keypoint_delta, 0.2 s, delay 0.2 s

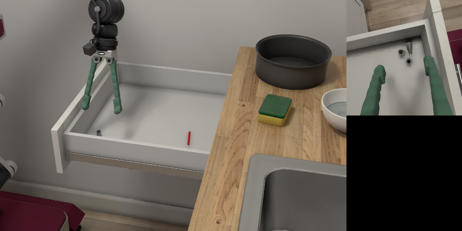R -191 743 1205, -7 94 -35, -97 1 22, 77. Camera 1613, 0 54 84, 100 0 0

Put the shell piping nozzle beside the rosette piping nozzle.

R511441492522508519485507528
